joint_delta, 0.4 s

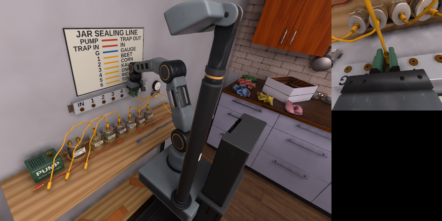R joints 12 23 88 1 63 -12, 555 -97 247, 11 0 -99, 0 100 0, 14. Torso joints 541. Base. Camera -214 551 757, 51 -68 -53, -76 -65 10

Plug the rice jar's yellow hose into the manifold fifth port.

R498514479499506502487 B500500500
